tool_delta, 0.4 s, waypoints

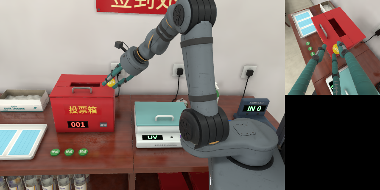R -118 453 865, -62 72 31, -13 -48 87, 45. Camera 736, 3 51 86, 100 -5 0

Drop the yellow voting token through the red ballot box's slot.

R572572578492490465492
